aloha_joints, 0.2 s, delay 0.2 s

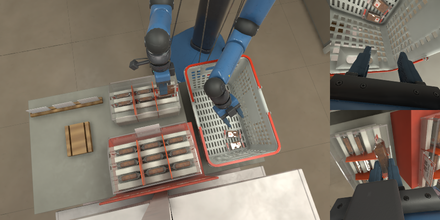R joints -27 29 99 4 -109 -101, 564 45 404, 25 21 -95, 73 60 32, 16. L joints 0 6 95 -40 -95 53, 488 354 247, 6 63 -77, -86 42 28, 56. Torso joints 666. Base. Camera 828 198 1210, -23 -13 -96, -48 88 0
[-0.008, 0.105, 1.662, -0.691, -1.665, 0.928, 0.60, -0.465, 0.500, 1.731, 0.077, -1.910, -1.759, 0.17, 0.666, 0.000, 0.000, 0.000]

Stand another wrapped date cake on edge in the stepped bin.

[0.061, 0.173, 1.580, -0.578, -1.714, 1.158, 0.60, -0.465, 0.500, 1.731, 0.077, -1.911, -1.759, 0.17, 0.666, 0.000, 0.000, 0.000]
